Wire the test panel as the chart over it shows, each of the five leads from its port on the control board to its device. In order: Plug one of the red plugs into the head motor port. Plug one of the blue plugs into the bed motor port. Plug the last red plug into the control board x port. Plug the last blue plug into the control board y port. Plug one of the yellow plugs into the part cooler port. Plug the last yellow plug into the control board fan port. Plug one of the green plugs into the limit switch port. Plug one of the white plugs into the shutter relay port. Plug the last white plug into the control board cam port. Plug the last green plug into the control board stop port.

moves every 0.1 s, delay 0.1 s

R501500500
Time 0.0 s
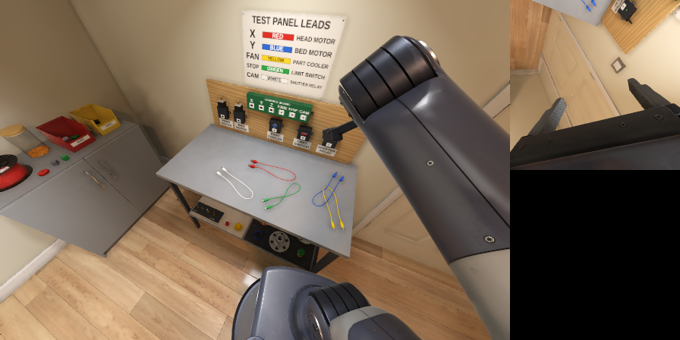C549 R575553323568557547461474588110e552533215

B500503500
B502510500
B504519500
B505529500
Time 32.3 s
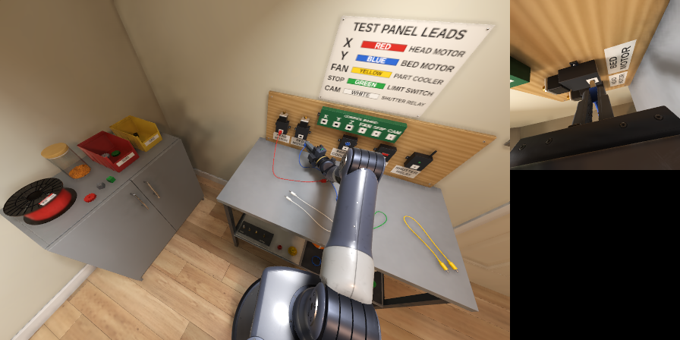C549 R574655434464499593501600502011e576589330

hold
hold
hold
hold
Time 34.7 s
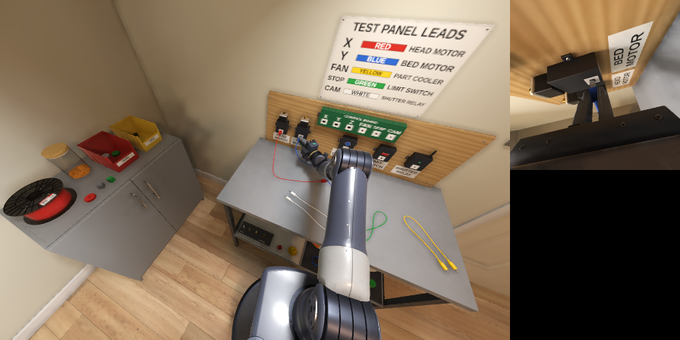C549 R567653443464499593500600501011e570591333

R504499507
R505498510
R505498511
R504498509
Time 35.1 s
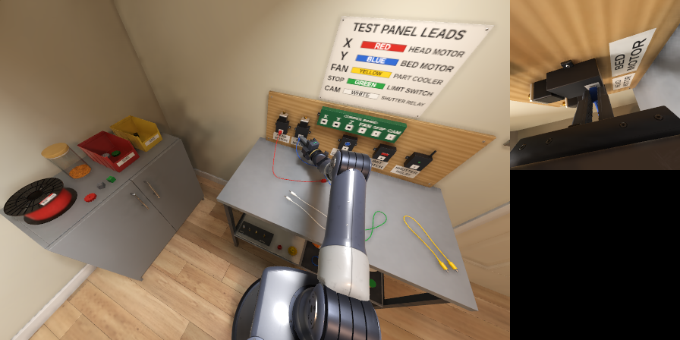C549 R568653446464499593500600501011e571594334

hold
R501498501
R499498498
R499498497
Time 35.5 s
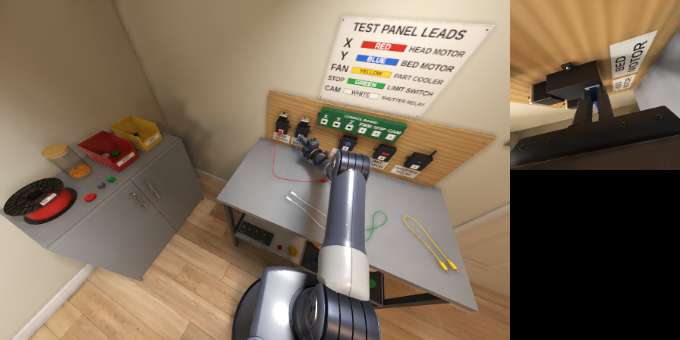C549 R569653446464499593500600501011e571595333

hold
hold
R500498498501500500514
hold
hold
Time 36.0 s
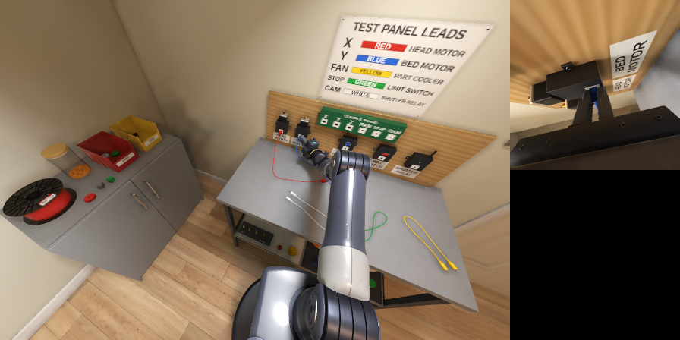C549 R568653445465499594500600501015e571594333

hold
R501499497
R504499488
R507497477
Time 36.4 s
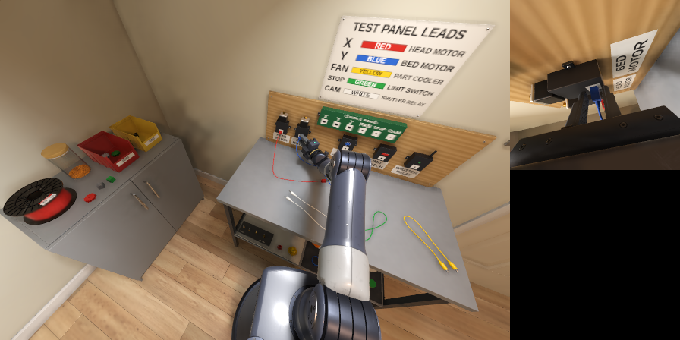C549 R568653445465499594500600502025e571594333

R505486469500499500500
R498475466499498500500
R484468462497494501500
R471468461494489502500
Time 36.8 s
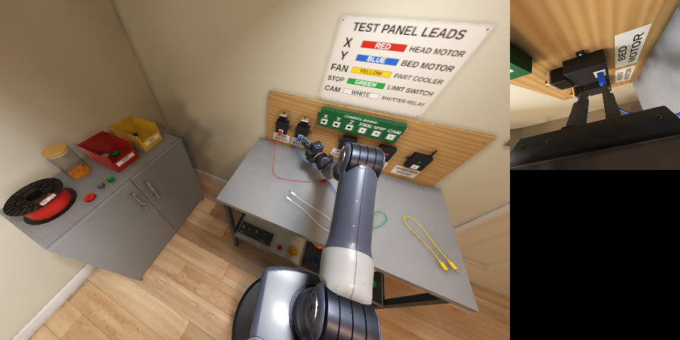C549 R569648433464499593500600501025e573582328

R460474462489483503500
R454484465485479503500
R455495468481478501500
R458503469479479499500
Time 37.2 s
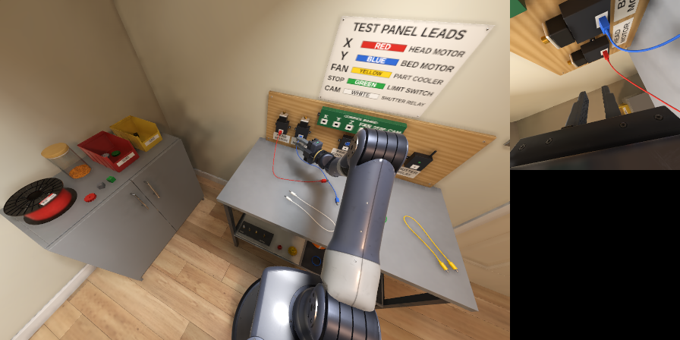C549 R554637418444510582497599486025e569565320

R466510468477481496500
R475514467475484494500
R484517467474488491500
R491520466474490488500
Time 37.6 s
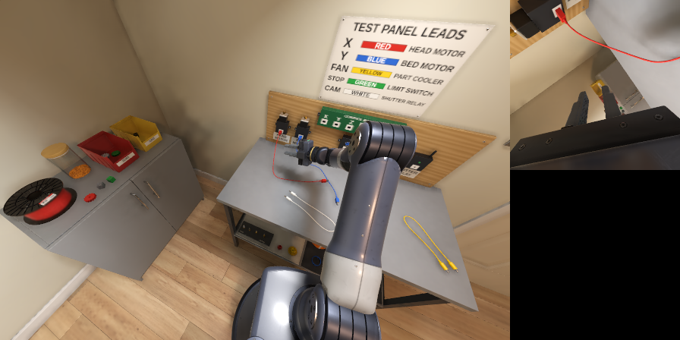C549 R539641405426537557509589455025e565558316

R500521468475493486500
R507523470475496484500
R514523473477499482500
R520522475479502480500
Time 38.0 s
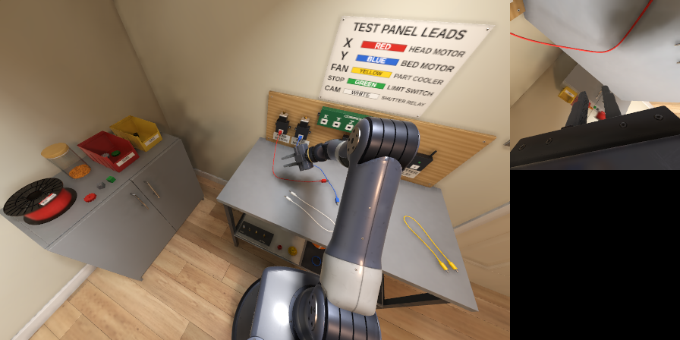C549 R538650391432567529529562427025e562554313

R527520478480504478500
R531517482483505476500
R535515486486507475500
R538512490488509475500
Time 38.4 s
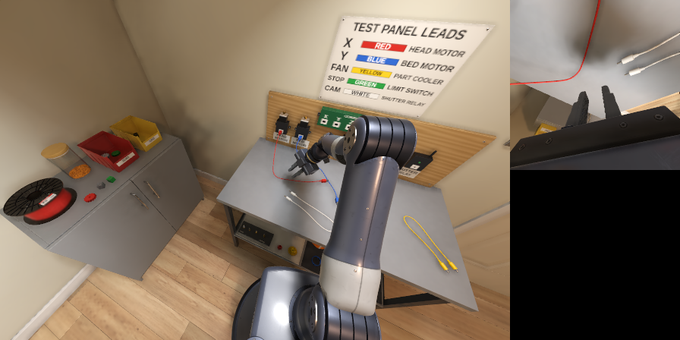C549 R549660382458590509539526412025e559553313

R542509494490510473500
R544506498493510472500
R545503502497510472500
R544499506500510473500
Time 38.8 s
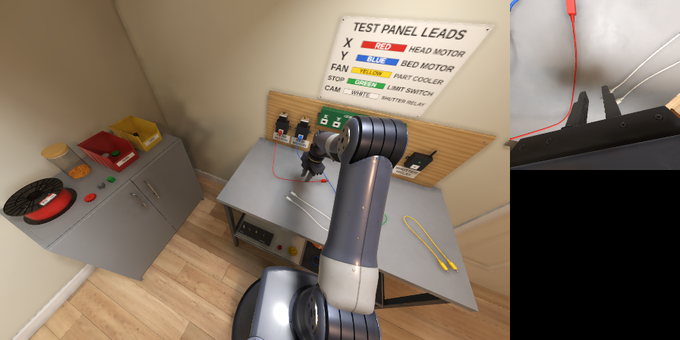C549 R566664379495600497530499404025e557554314

R542496510502510473500
R542495514505510472500
R539499518508509473500
R535504520510507475500
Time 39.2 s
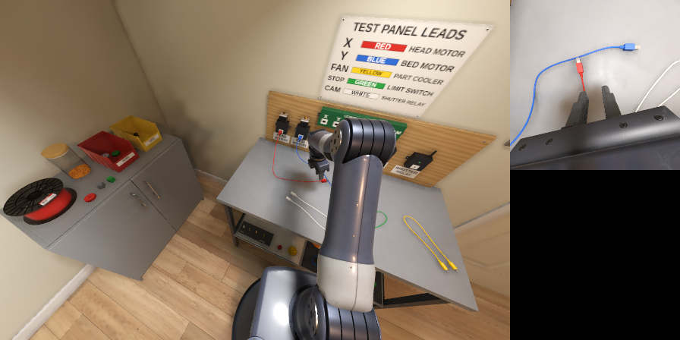C549 R585663383534594497512492401025e555557317

R522513514508504483500
R510518507504502491500
R503513502
R501504499501500499500
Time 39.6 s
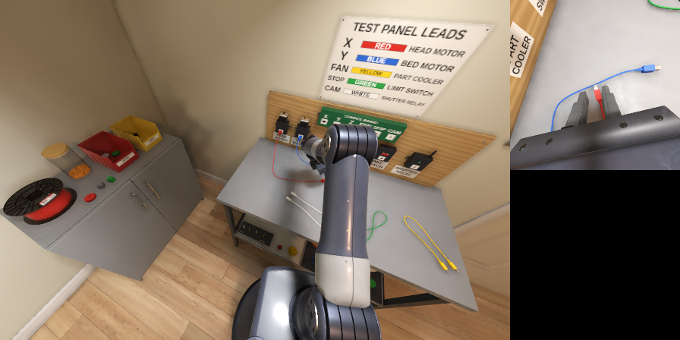C549 R595668389557582502504500400025e554565323

R500500498
R500500499
hold
hold
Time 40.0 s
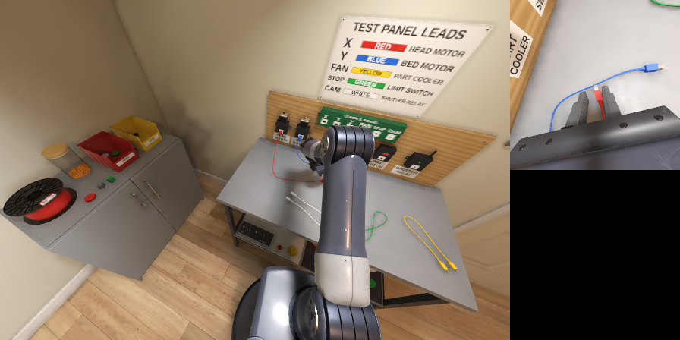C549 R595669389558582503503501400025e553566324

R501511499
R502523500
R502525500500499501500
R501520499
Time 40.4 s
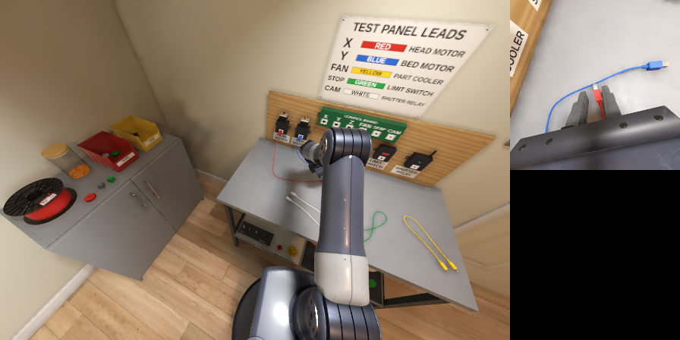C549 R595674390558582502504500400025e554569326

R500516499500500500500
R500513499
R500507499
hold
